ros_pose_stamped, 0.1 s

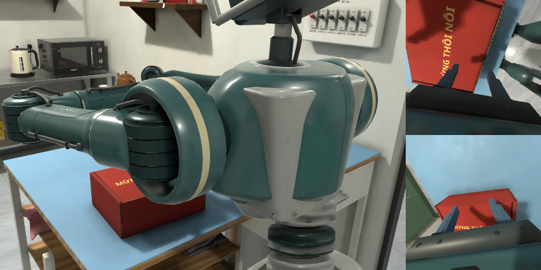R 572 -45 157, 1 24 -97, -5 -97 -24, 70. L 381 17 155, 4 0 -100, -100 5 -4, 66. Base. Camera -368 501 570, 72 -61 -33, -64 -77 3
right_pose: {position: {x: 0.5724, y: -0.0453, z: 0.1572}, orientation: {x: -0.992, y: 0.025, z: -0.004, w: 0.123}}
right_gripper: {position: 0.0696}
left_pose: {position: {x: 0.3806, y: 0.0167, z: 0.1551}, orientation: {x: -0.688, y: 0.725, z: -0.012, w: 0.013}}
left_gripper: {position: 0.0658}
base: {forward: 0.0000, left: 0.0000, turn_left: 0.000}

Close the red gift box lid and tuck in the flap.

right_pose: {position: {x: 0.5641, y: -0.0732, z: 0.1753}, orientation: {x: -0.994, y: 0.026, z: -0.003, w: 0.110}}
left_pose: {position: {x: 0.3806, y: 0.0167, z: 0.1621}, orientation: {x: -0.688, y: 0.725, z: -0.011, w: 0.013}}
